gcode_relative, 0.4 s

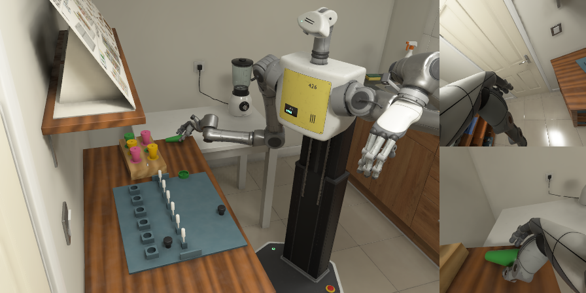R 188 -715 895, 58 -43 -69, -59 -81 0, 58, tips 13 14 134, 25 88 136, 7 88 135, -11 43 72. L 509 484 1426, 0 0 -100, -100 0 0, 104, tips 9 10 133, 25 -112 135, 7 -113 135, -11 -113 131. Base. Camera 1328 794 1901, -60 -63 -49, -73 68 2

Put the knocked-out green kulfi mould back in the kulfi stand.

T1 G91 G1 X0.6 Y1.0 Z-9.6 A0.0 B0.0 C0.0 S29.4
T1 M100 (thumb) 2.0 12.2 0.0
T1 M100 (index) 0.0 -14.4 0.0
T1 M100 (middle) 0.0 -13.9 0.0
T2 G91 G1 X0.4 Y0.0 Z-0.1
